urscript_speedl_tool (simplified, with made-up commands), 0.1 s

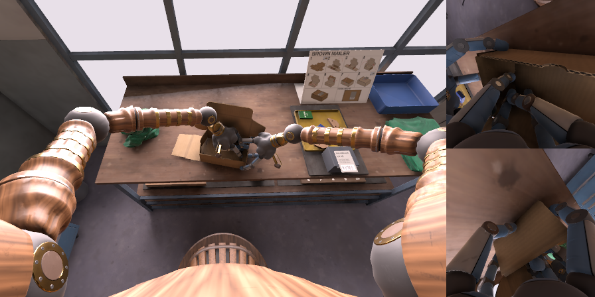R 122 873 502, -60 79 13, -77 -62 16, 44, tips 0 -26 182, 86 5 182, 0 38 129, -84 4 181. L 69 870 509, 48 87 -9, -74 35 -57, 0, tips 0 -26 161, 29 -1 188, -2 -31 189, -29 -4 189. Base. Head -2 59. Camera 910, 0 85 52, 100 0 0

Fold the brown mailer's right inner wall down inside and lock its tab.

right: speedl(in_tool([0.000, 0.000, 0.000, 0.00, 0.00, 0.00]), a=5)
right: rq_move(217)
right: set_thumb([0.000, 0.000, 0.000])
right: set_index([0.000, 0.000, 0.000])
right: set_middle([0.000, 0.000, 0.000])
right: set_ring([0.000, 0.000, 0.000])
left: speedl(in_tool([0.013, -0.018, 0.017, 0.00, 0.00, 0.00]), a=5)
left: rq_move(255)
left: set_thumb([0.000, 0.019, 0.008])
left: set_index([0.000, 0.000, 0.000])
left: set_middle([0.013, -0.007, -0.002])
left: set_ring([0.000, 0.000, 0.000])
set_base([0.000, 0.000, 0.00])
set_head([0.00, 0.00])
